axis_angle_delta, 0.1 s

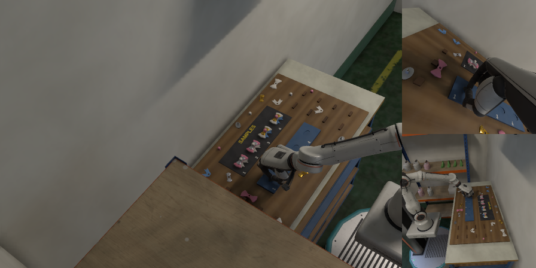R 536 235 875, 4 -4 -100, 99 -9 4, 0, tips 24 55 154, 26 77 156, 9 64 89, -15 61 79, -31 60 73. Base. Camera 72 996 2332, 45 -42 -79, -78 -62 -12

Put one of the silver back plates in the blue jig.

position: 0.1 -0.4 -0.5; rotation: -0.77 0.64 0.00 3.3; thumb: 0.2 1.0 -0.4; index: 0.2 -1.0 -0.5; middle: 0.0 0.0 0.0; ring: 0.0 0.1 0.0; little: 0.1 -0.1 0.0
base: 0.0 0.0 0.0
